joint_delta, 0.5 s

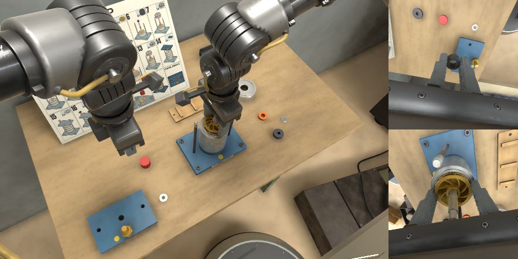R joints 101 -3 -115 93 -64 10 96, 480 1 133, 0 0 -100, 100 0 0, 57. L joints 115 30 -117 116 -69 13 83, 480 220 224, 0 0 -100, -100 0 0, 21. Torso joints 789. Camera 200 243 739, 41 -27 -87, -50 -87 3

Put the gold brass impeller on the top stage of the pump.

R499500499500501496501538 L500500500499500500499489
